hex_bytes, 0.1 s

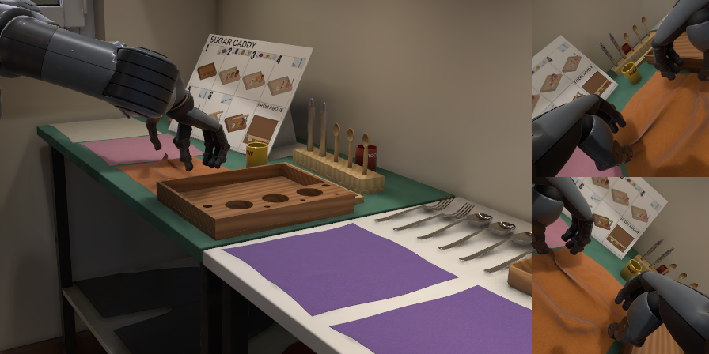R -137 412 1481, 0 100 1, 75 -1 67, 34, tips 17 22 124, 26 72 125, 6 72 124, -15 72 121. L -220 409 1629, 1 100 0, -94 1 -35, 34, tips 16 -22 123, 26 -72 125, 6 -72 125, -15 -72 121. Base. Camera 1264, 0 29 96, 100 -2 0

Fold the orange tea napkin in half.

80080080080080080095F7FF7EE7FF80180F8008008168007FF8168007FE8097FD8008007F29457FD8108048017EA7FF8007EA8007FE7EF800800800800
